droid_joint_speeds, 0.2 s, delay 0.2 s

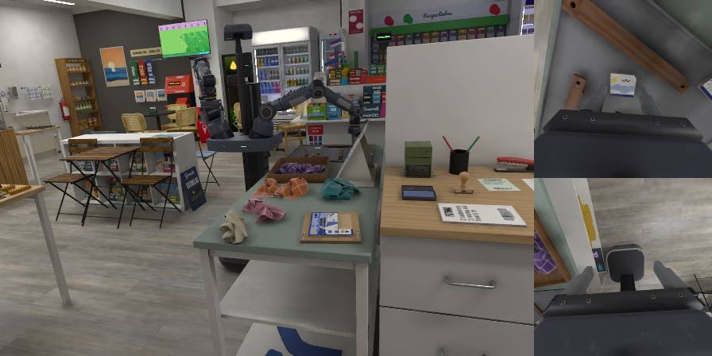R joints -46 35 -18 83 -7 74 33, 445 4 306, 0 0 -100, 0 -100 0, 110. L joints 99 50 -28 59 34 59 -14, -148 726 40, 0 0 -100, 91 42 0, 57. Torso joints 558. Base. Camera 2333 986 576, -90 -33 -28, -32 94 -8

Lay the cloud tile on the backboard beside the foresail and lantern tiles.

[0.00, 0.00, 0.00, 0.00, 0.00, 0.00, 0.00, 0.00, 0.02, 0.07, 0.03, -0.01, 0.05, -0.06, 0.01, 0.48, 0.000, 0.000, 0.000, 0.00]
